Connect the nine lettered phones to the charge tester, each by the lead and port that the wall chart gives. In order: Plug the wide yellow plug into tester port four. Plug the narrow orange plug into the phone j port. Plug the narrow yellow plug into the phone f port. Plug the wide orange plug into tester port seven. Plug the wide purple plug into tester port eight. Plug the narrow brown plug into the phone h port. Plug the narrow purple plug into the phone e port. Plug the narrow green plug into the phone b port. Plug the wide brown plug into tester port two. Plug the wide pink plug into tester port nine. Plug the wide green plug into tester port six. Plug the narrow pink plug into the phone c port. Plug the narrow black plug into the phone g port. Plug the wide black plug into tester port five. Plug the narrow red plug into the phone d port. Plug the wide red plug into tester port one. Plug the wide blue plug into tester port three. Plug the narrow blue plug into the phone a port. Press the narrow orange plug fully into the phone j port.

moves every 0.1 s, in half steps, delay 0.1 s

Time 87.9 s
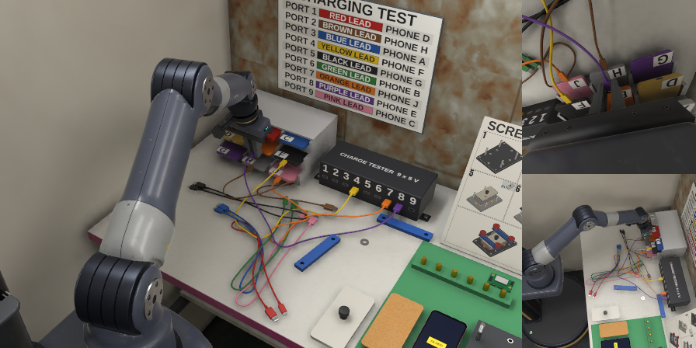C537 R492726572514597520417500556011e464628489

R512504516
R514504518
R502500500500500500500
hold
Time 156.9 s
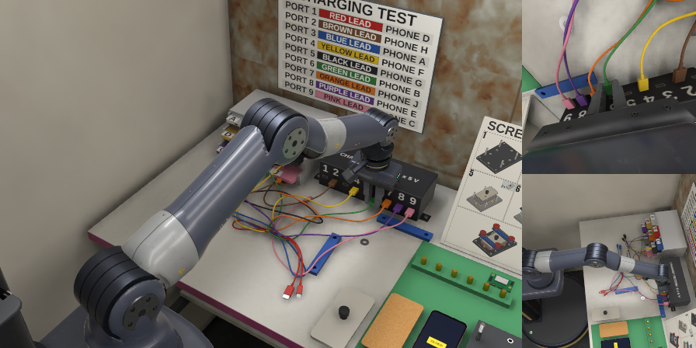C537 R564733531506599509417500556015e504641472

R507500509
R509502511
R510502515
R512502516
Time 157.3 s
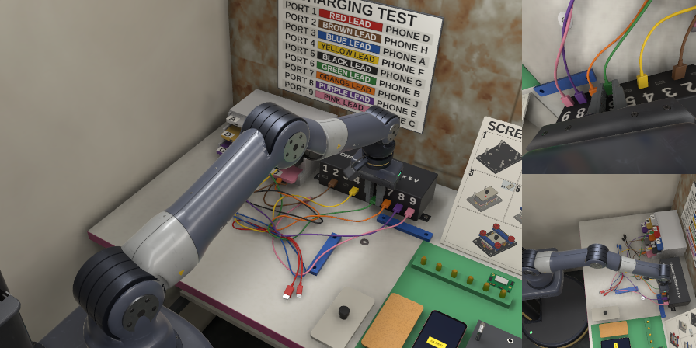C537 R564733532505600508417500556015e505644473

hold
R500500500500500500500
hold
R498500498
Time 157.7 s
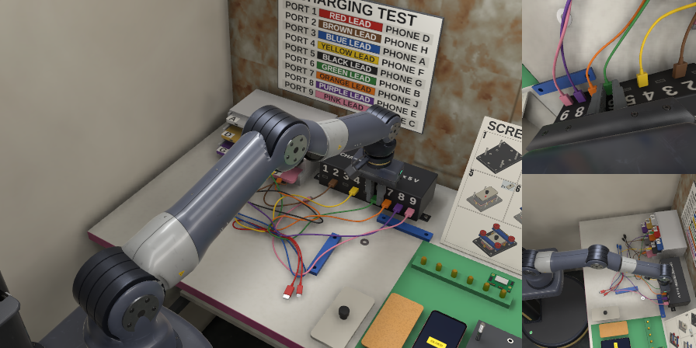C537 R565733533505600507417500556015e505644473

hold
hold
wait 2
R500502498509500495500
R500504498517500490500
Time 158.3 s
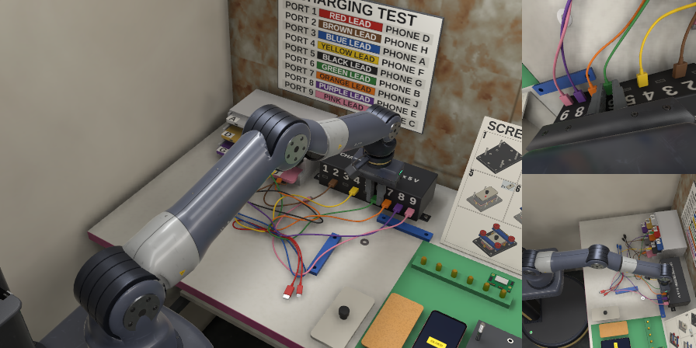C537 R565733533506600508417500556015e504642473

R502504500513500492500
R503502504
R505500507
R507500511
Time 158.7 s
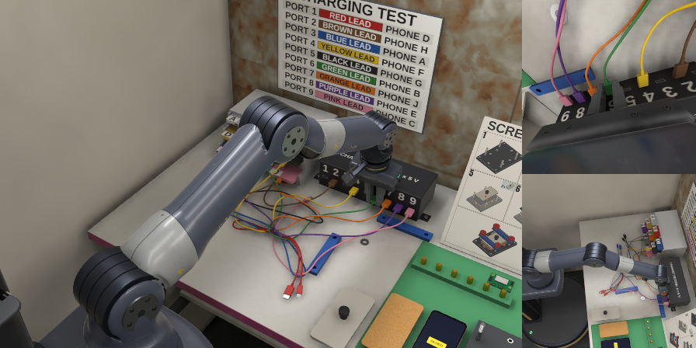C537 R565734533510598515417500556015e504639472

R507502509
hold
R503502504
R502502500
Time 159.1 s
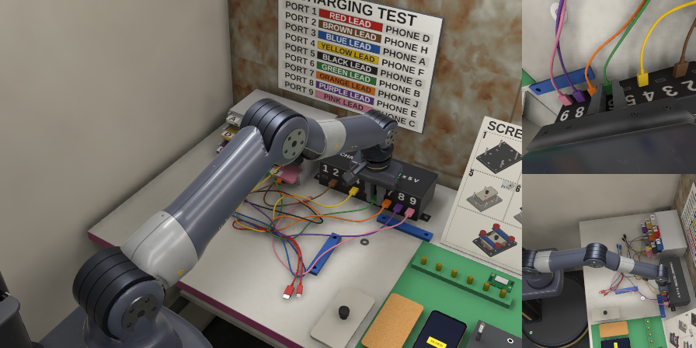C537 R565734533510598515417500556015e504639472

R499502496
hold
R497500496
hold
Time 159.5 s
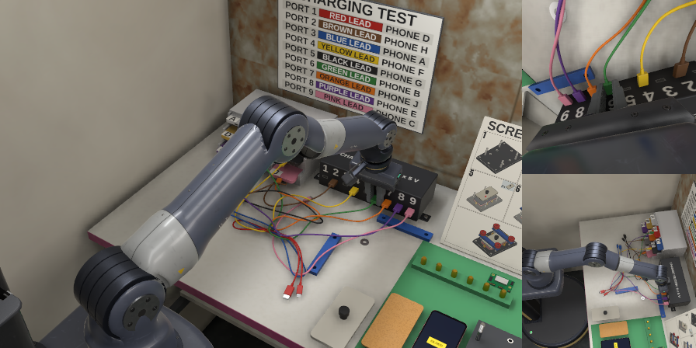C537 R565734533511598516417500556015e504638471

hold
R499500496500500502510
R499500496500500502504
R497496496
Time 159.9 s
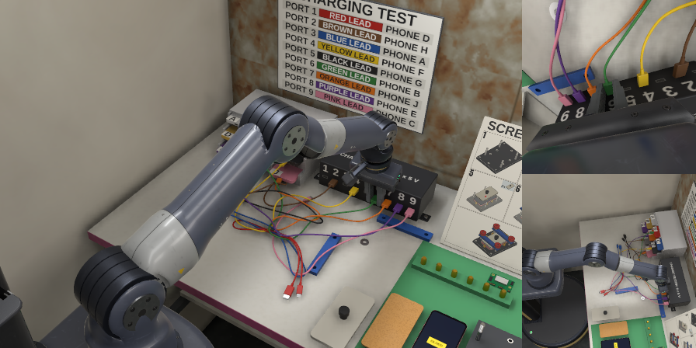C537 R565734533510598516417499556019e504638471

R494478497
R484464500
R455464506500506498500
R424470510502512498500
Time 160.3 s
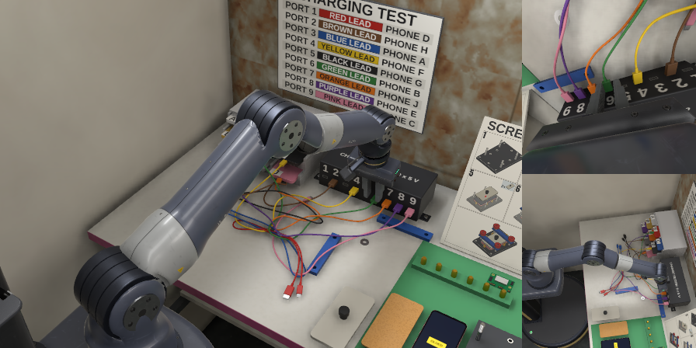C537 R560729533511598516418500557019e500632471

R410470512504518497500
R407468514504522497500
R407466514504522497500
R407466514504520497500
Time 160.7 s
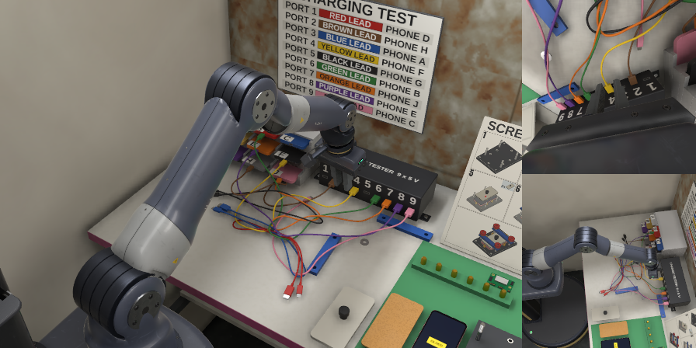C537 R540722537516597517428500569019e487618470

R410470512503518496500
R422482510502514498500
R447502507502510500500
R471516502
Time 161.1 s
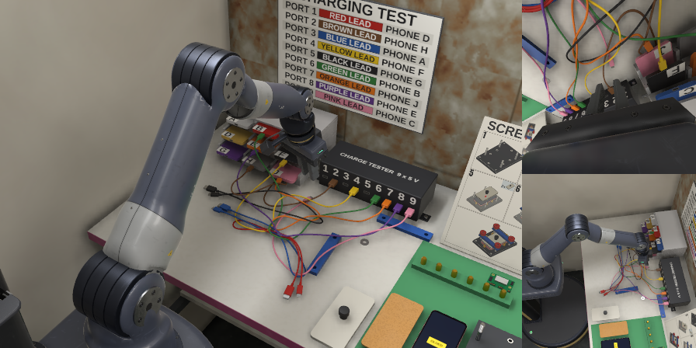C537 R524718539520597517436500577019e477612470

R488514500500500500500
hold
hold
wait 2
R503514506498500502500
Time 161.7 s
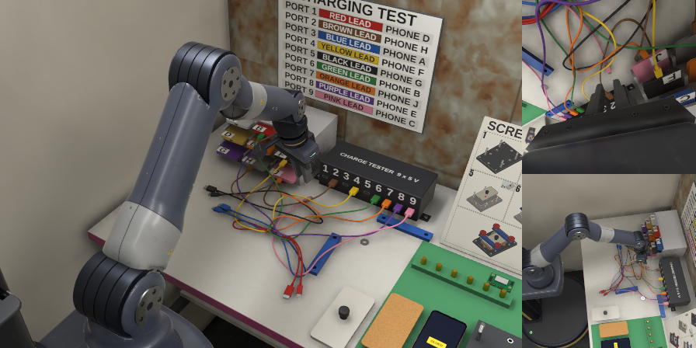C537 R522720540520597517436500577019e476612471

R506528517497498504500
R505534523497498506500
R505530521495498505500
R504522513
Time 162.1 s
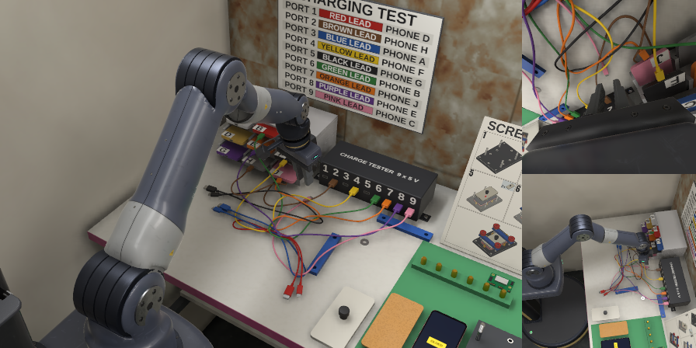C537 R523726544516598514435500576019e480620477

R501514506
R500518502
R500528500
R500530498
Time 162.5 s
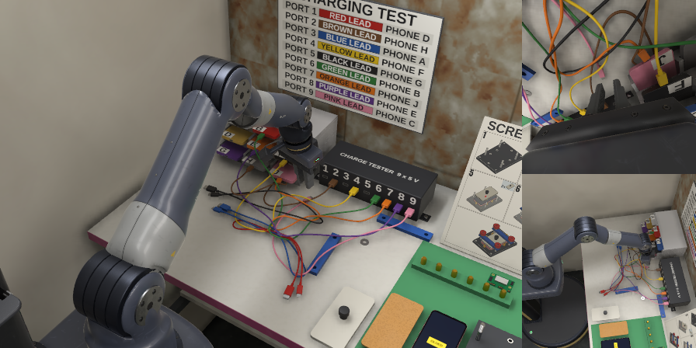C537 R524731545516598513435500576019e481623479

R500528498
R500520498
R501512496
R500508484
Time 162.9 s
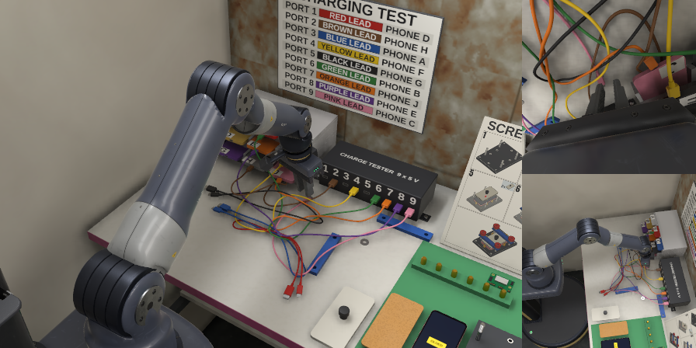C537 R524737545516598513435500576019e482626480

R500504472
R499500478
hold
R500498498
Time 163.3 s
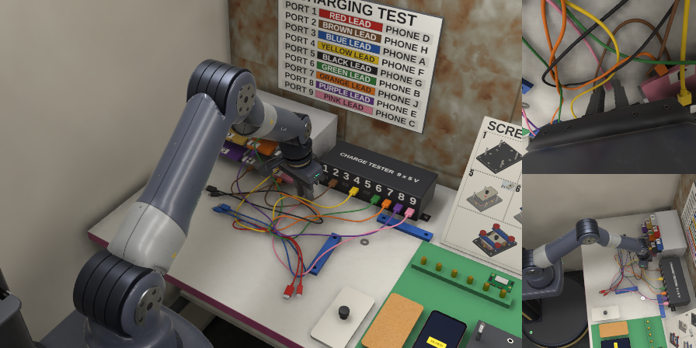C537 R524738542516598514435500576019e482624479

hold
hold
R501498496
R501500496
R501508496
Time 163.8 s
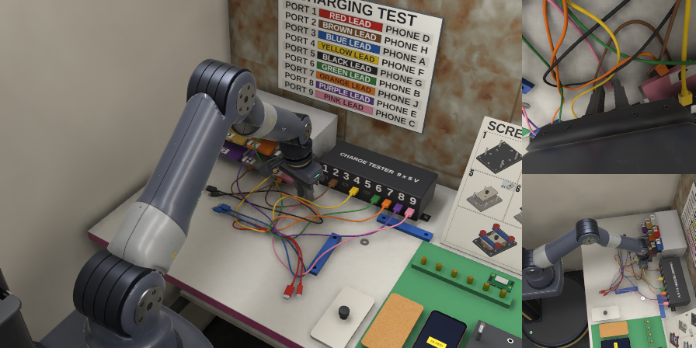C537 R524738541516598514435500576019e482624479

R500514498
R500510498
hold
hold
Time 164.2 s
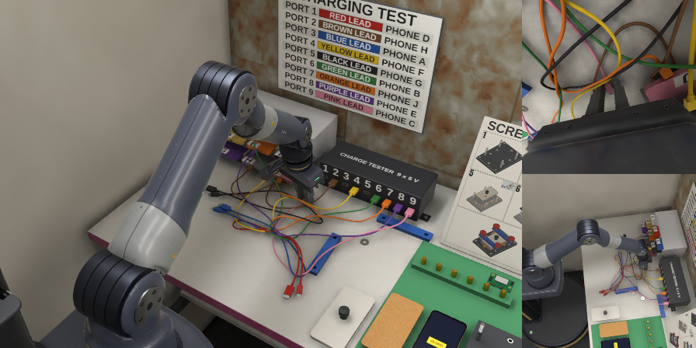C537 R524740541516598514435500576019e482625479

R500502498500500500481
hold
hold
hold
hold
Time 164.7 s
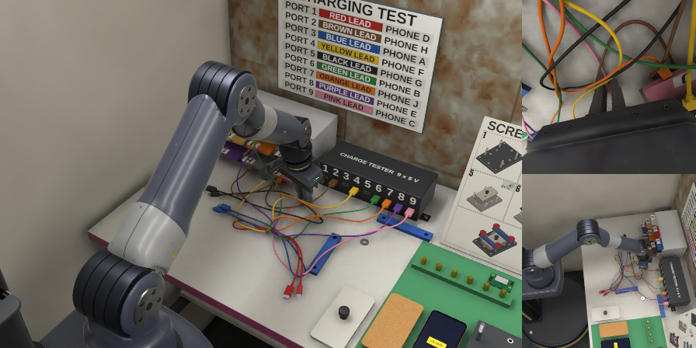C537 R524740542516598514435500576011e482625479

hold
R502492512
R507478527
R505448525
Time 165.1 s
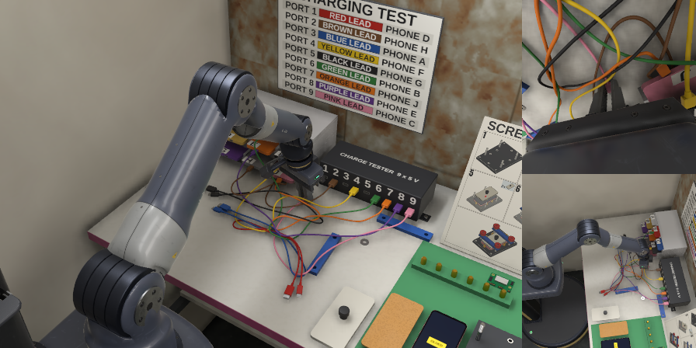C537 R525738544516598513435500576011e482626480

R498420514
R486406516502492500500
R473408525500482500500
R459418537500476500500
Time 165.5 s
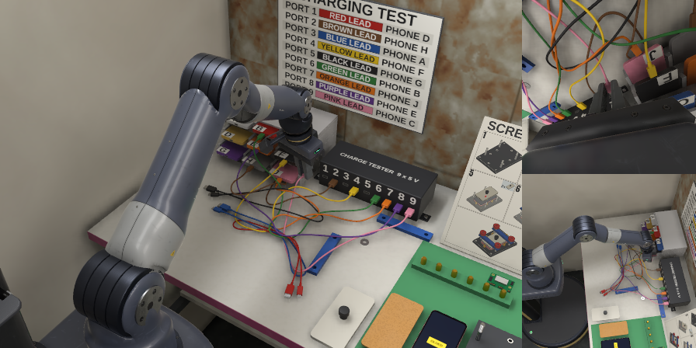C537 R522720549515598515430500571011e478618477

R449430548500474500500
R447466550500474502500
R456502543500478502500
R476526531500486500500
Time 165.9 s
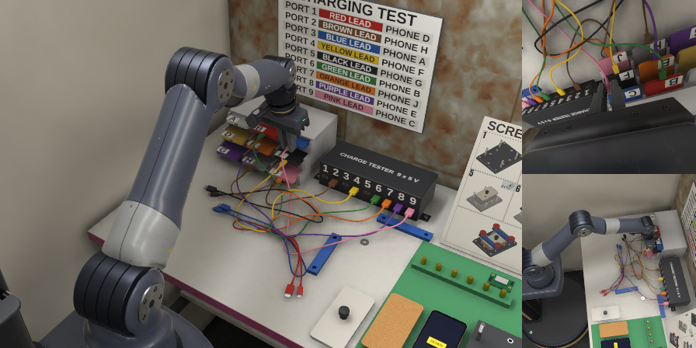C537 R511712560511598517418500557011e473619479

R493532519
R501522506
hold
hold
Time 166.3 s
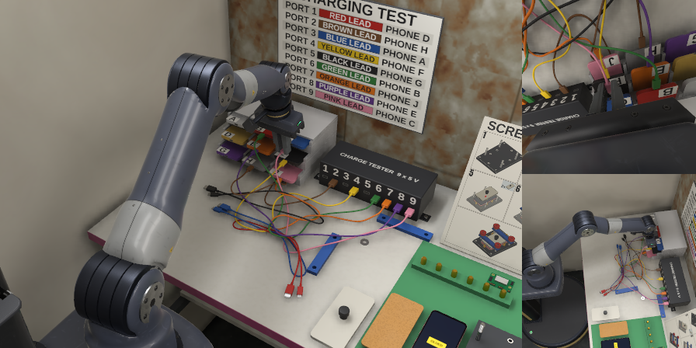C537 R510717563511598517416500555011e473622482

hold
R502498498
hold
R500498498
hold
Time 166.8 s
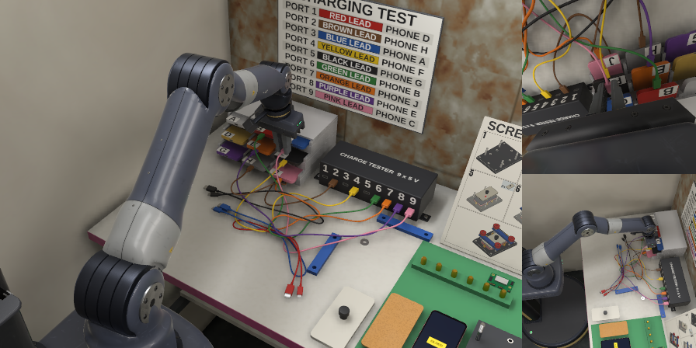C537 R511717563511598517416500555011e473622482

R500498498
R504496501
R508494503
R510496503
R507498505
R505498507
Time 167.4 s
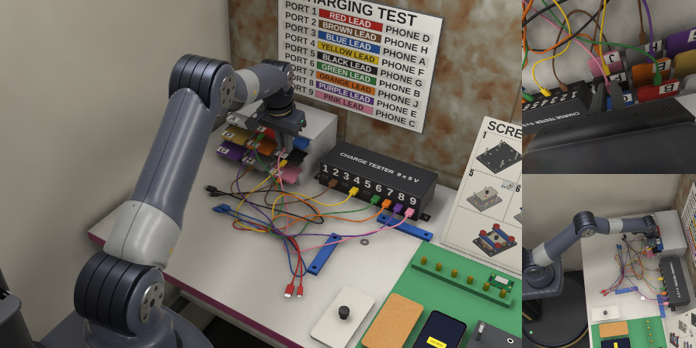C537 R512716564511598517416500555011e474624483

R505498507
R507498509
R509498511
R511498511
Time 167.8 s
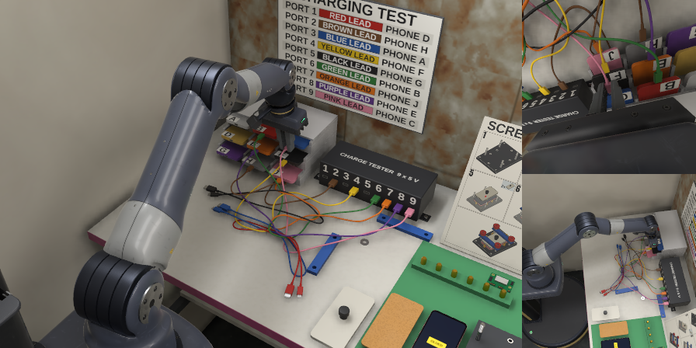C537 R513716565511598516416500555011e475626484

hold
hold
R504498503
R502498498
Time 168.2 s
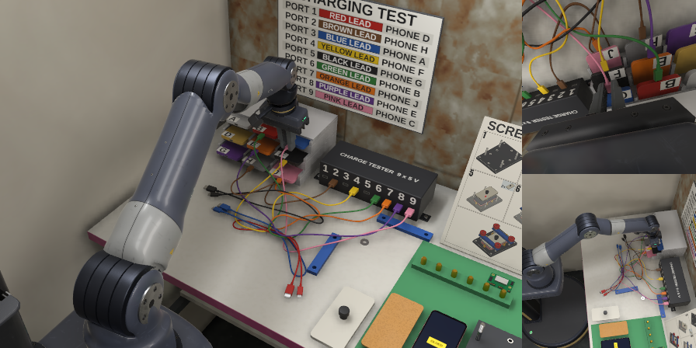C537 R513716566510598516416500555011e475626484

R500498498
hold
hold
R500498498500500500510
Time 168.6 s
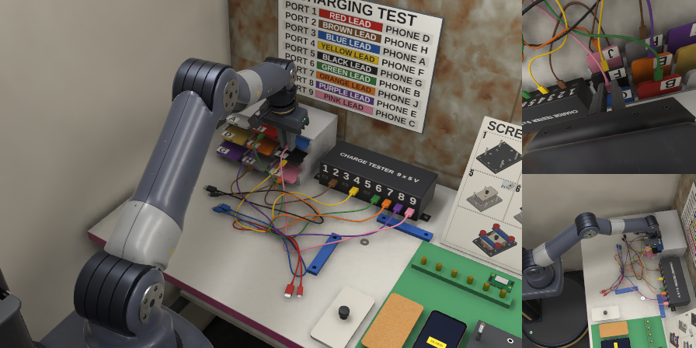C537 R513716566511598517416500555011e475626484

R500498498500500500505
hold
hold
R498492498
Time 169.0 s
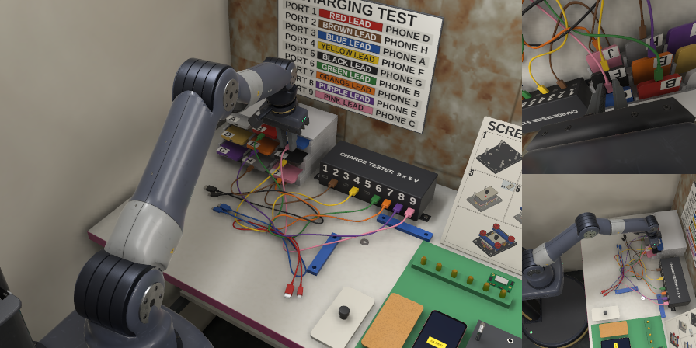C537 R513716566511598517416500555016e475626484

R497476496
R489464492500492500500
R470464486500472502500
R452470480498454502484
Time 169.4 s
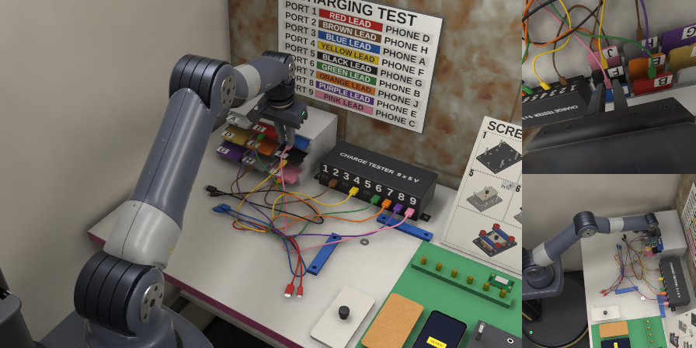C537 R510710564509598518412500547016e473621481

R447484477496444501500
R449498477496440501500
R452504480496440501500
R454504480494440501500
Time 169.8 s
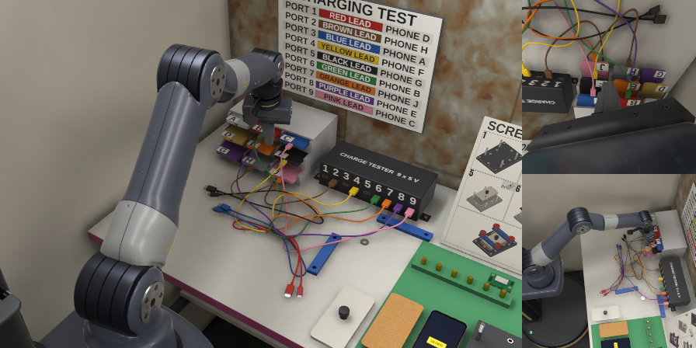C537 R499709560501598517400500504000e469615478

R456504480494440501500
R458504480496440499500
R458506480496440499500
R460506481496442499500
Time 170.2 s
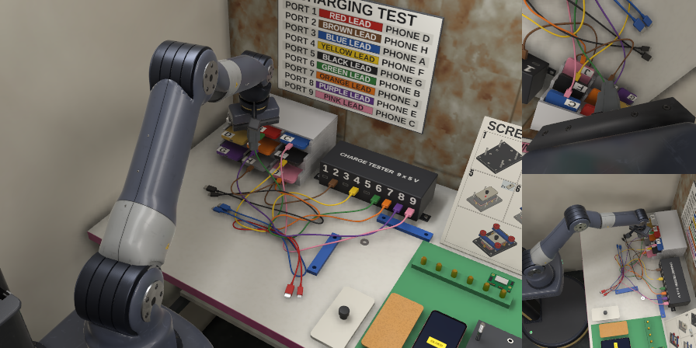C537 R489710556494599512409500459000e466614477

R460506481496440497500
R462506481496440497500
R460506481496442497500
R460508479496442497500
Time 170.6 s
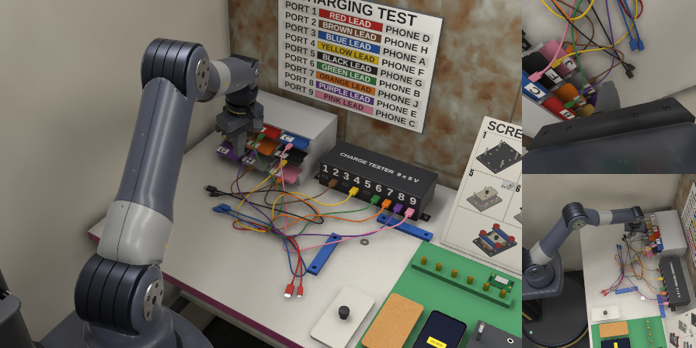C537 R480712552492599506436500423000e463612477

R458510478497440496500
R456514478499440496500
R452520478499440496500
R456528480499446496500
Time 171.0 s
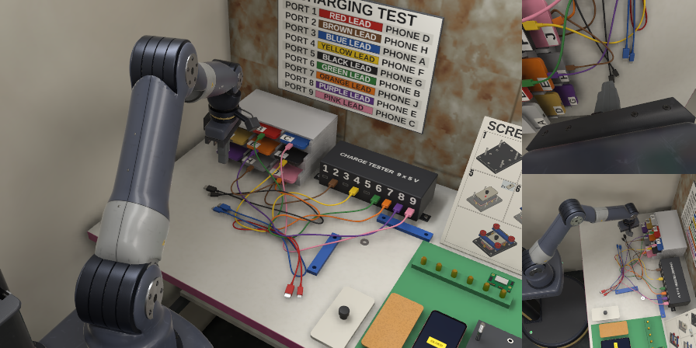C537 R471716548494600501477500403000e458611477

R470532486500466498500
R485530490500484500500
R495518493
hold
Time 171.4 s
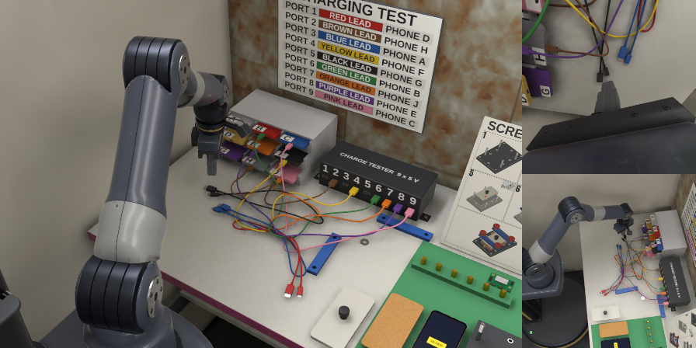C537 R466722546495600500494500400000e456612479

R500498498500500500500
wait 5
R502498498
hold
hold
R500522498500502500500
R498546500
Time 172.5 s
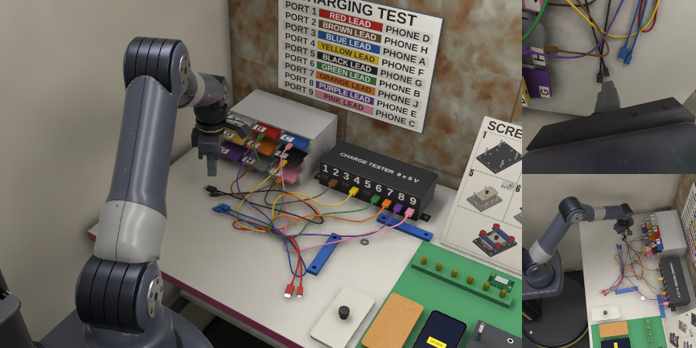C537 R466723546495600500494500400000e456613480

R496554499500504500500
R496550499
R498542498502502500500
R500532498
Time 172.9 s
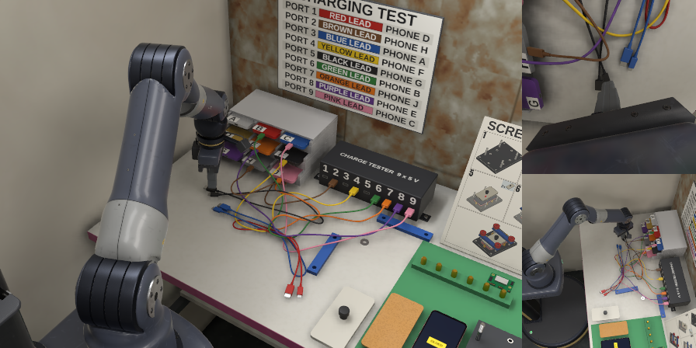C537 R465735547495600500492499400000e457619485

R500522498
R500514500
R500506498
R501504496
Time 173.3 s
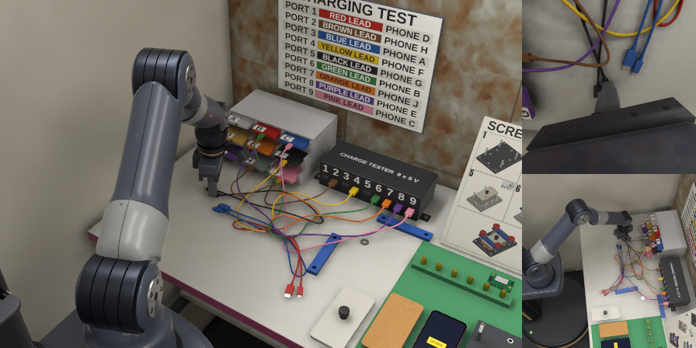C537 R465739547495600500491500400000e457621486

R498504488
R495504477
R492504469
R494504469
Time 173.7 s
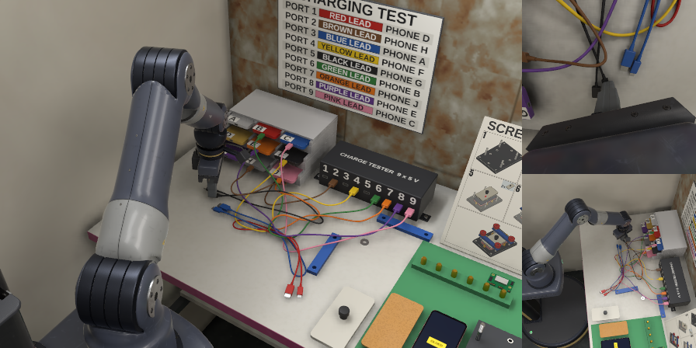C537 R465739544495600501491501400000e457619485

R497504479
hold
R499498492
R499490494498500502519
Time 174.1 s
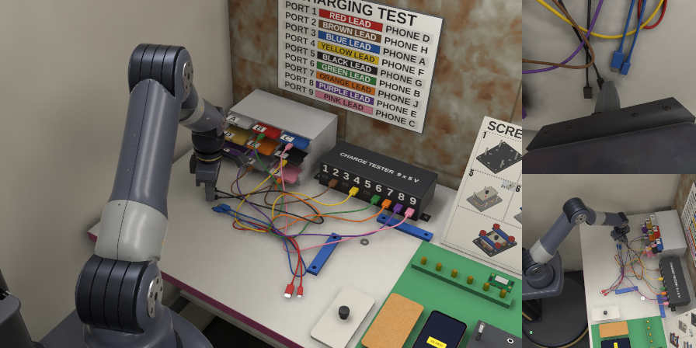C537 R464738542495600501491501400000e456617484

R504484503499500510500
R509482509502500518500
R511484511501500520500
R509484509502500518500
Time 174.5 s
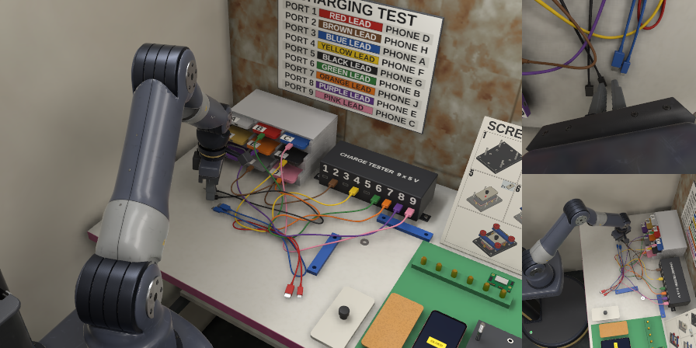C537 R465736543486599501491500400019e460618483

R505490505502500512500
hold
hold
hold
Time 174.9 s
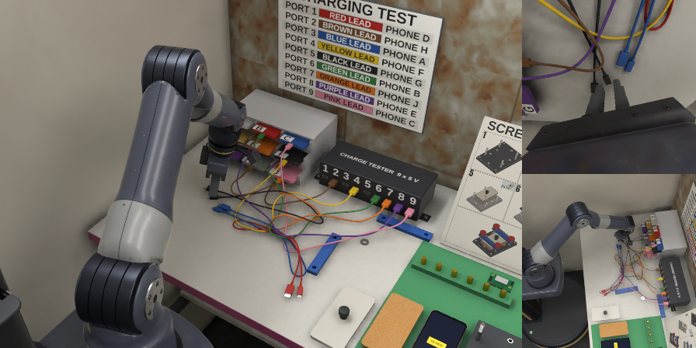C537 R466734544479598502491500400019e462618483

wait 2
R500508498499498504500
R502516498499494508500
R502520498501494508500
R502520498501496504500
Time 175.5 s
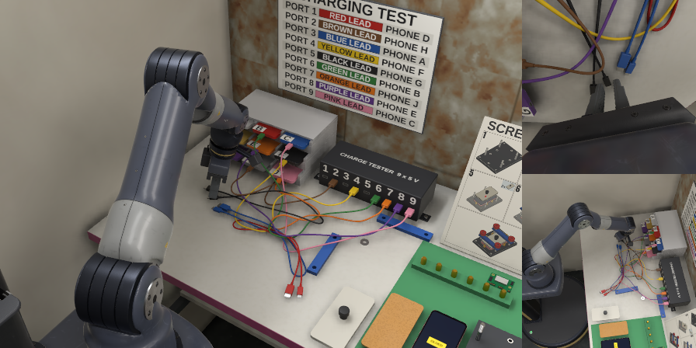C537 R467737544475597501494499400019e464621485

R502516498
R502510500
hold
hold
